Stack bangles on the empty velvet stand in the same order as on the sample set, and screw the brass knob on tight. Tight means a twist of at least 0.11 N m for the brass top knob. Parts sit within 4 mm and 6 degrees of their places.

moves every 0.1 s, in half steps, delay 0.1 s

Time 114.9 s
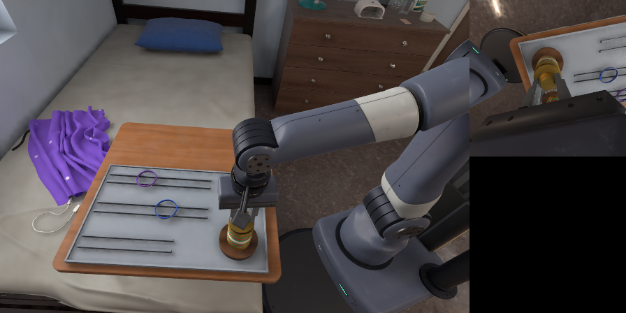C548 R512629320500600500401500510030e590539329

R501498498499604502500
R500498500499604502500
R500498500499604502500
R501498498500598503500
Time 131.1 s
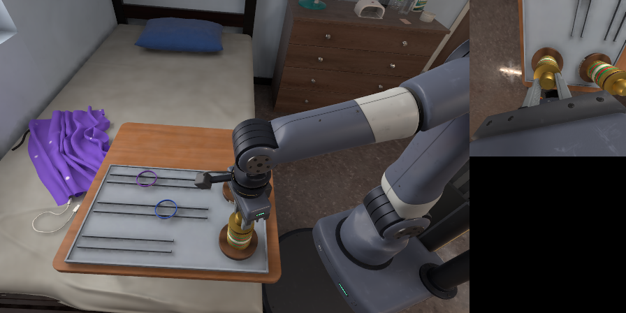C548 R512630320500600500468500595031e590539329

hold
hold
R500498500500500500514
R500498500500500500511
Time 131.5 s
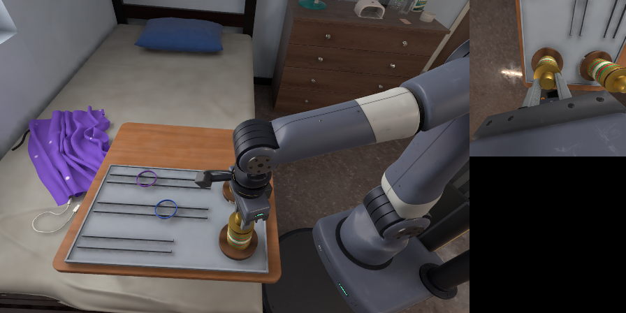C548 R512629320500600500469500595032e590539329

hold
hold
R500500500500492500500
R500500500500458500500
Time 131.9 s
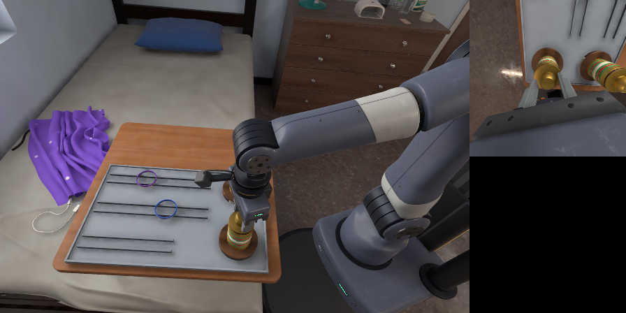C548 R512629320500600500468500595042e590539329

R502500501500422500500
R502500501500406500500
R500500500500402500500
R500500500501402498500
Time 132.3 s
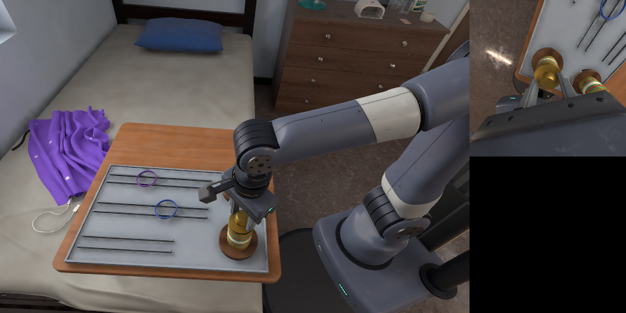C548 R512629320499600500422500562042e590539329

R502500501501402498500
R502500501501402498500
R500498500498402499500
R500498500498402499500
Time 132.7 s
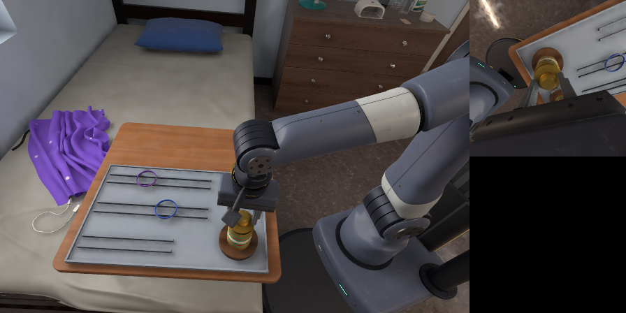C548 R512630320500600500400500493042e590539329

R500500503500410500493
R502500501501444498500
R500500500501480498493
R500500500500498500493
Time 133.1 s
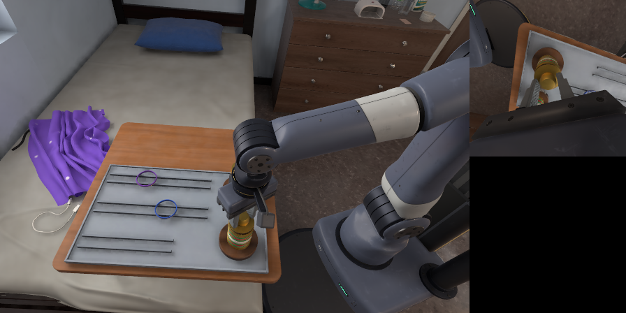C548 R512629320500600500417500445035e590539329

hold
R500498500500500500493
hold
R500498500500500500493
R500500500500508500500
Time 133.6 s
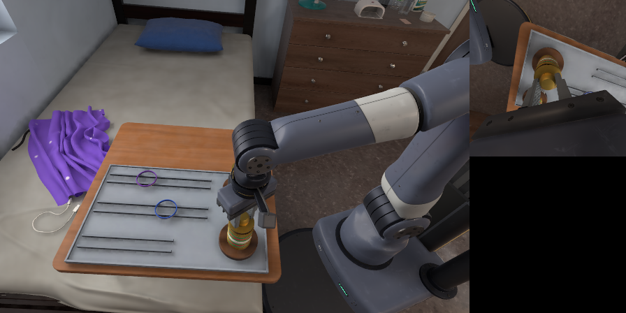C548 R512630320500600500417500444031e590539329

R500500500499546502500
R500502500499586502500
R500504500499604502500
R502504501500608503500
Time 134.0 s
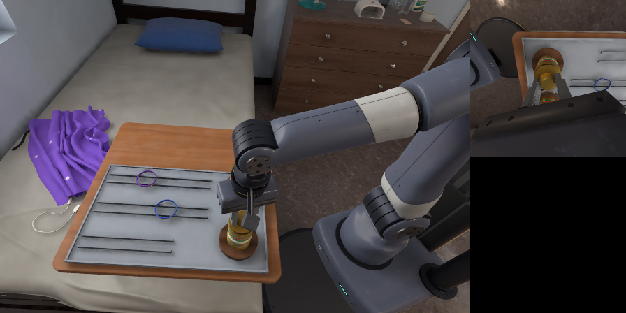C548 R512630320500600500400500493031e590539329

R502504501500610503500
R502504501499606502500
R502504501499586502500
R502504501500566500500
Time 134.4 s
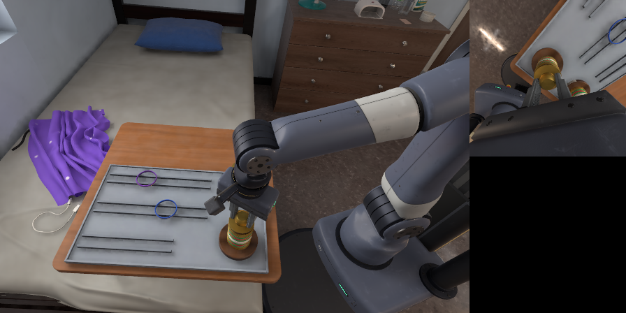C548 R512630320499600500422500563031e590539329

R502504501500558500500
R502504501500556500500
R502504501500558500500
R502502501502554501500
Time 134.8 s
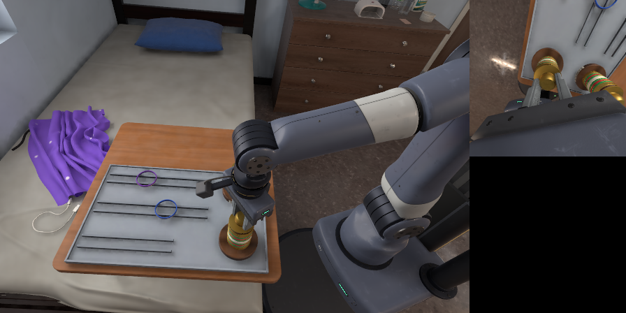C548 R512630320500600500450500587032e590539329

R502502501502532501500
R502500501500512500500
hold
hold
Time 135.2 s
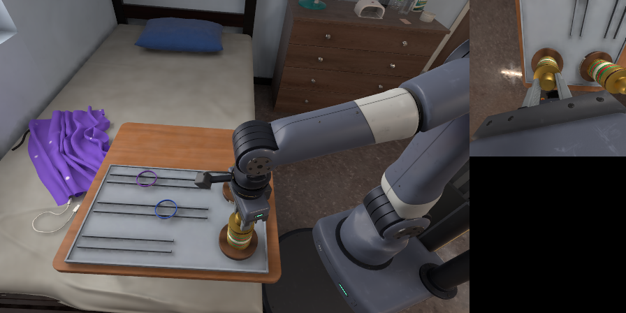C548 R512630320500600500469500595032e590539329

R500500500500500500515
hold
hold
R502498501
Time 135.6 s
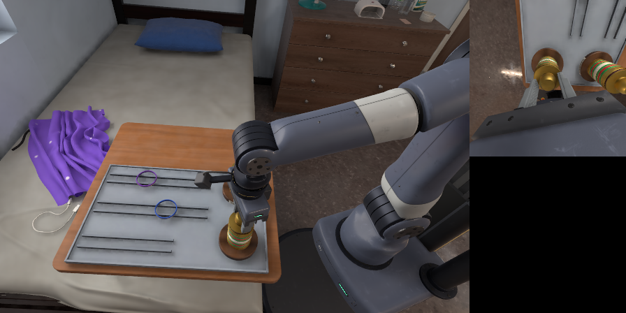C548 R512630320500600500469500595047e590539329

hold
hold
R500490500500500500506
R500470500
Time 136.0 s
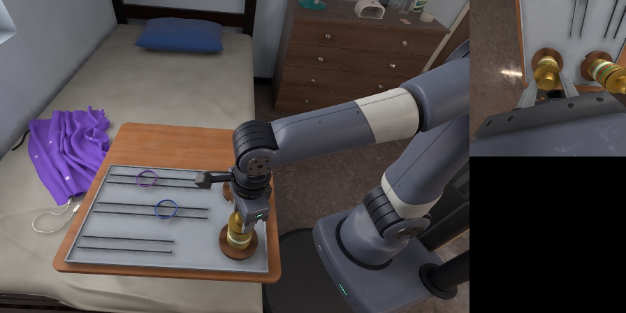C548 R512629320500600500469500595048e590539329

R500450500500500500517
R502434501
R502430501500500500514
R500434500
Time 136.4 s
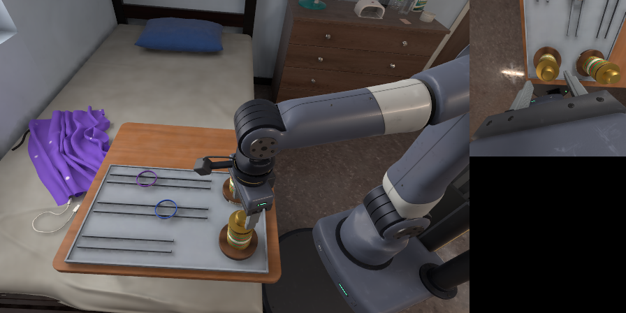C548 R512616320500600500469500595074e594538329

R500448500500500500506
R500464500
R502478501
hold
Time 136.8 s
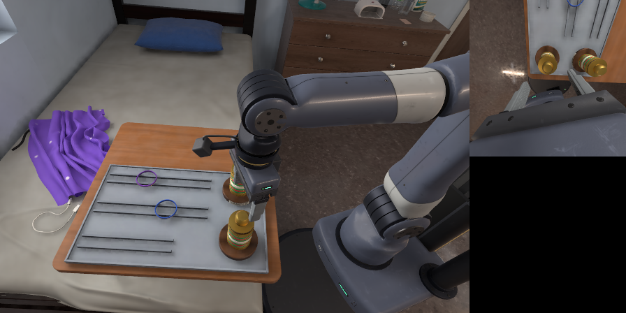C548 R512608320500600500469500595080e596538329

R499498502
hold
hold
hold
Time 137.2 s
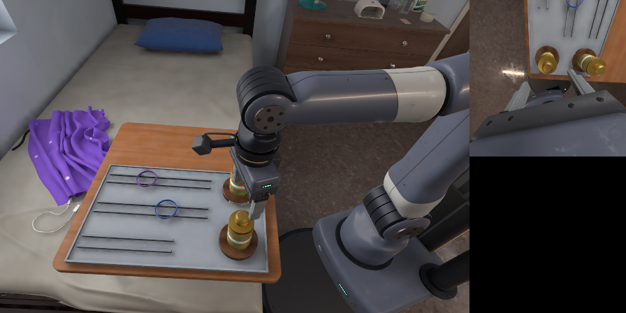C548 R512608320500600500469500595080e595538329

hold
hold
hold
hold
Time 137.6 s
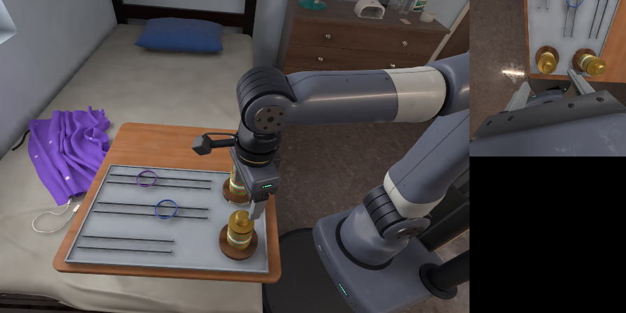C548 R512608320500600500469500595080e595538329

R500500500
hold
hold
hold
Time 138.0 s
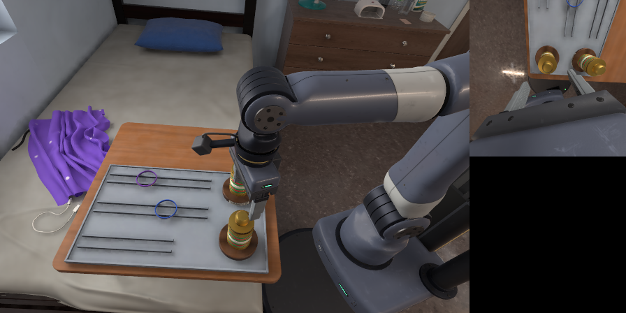C548 R512608320500600500469500595080e595538329

done
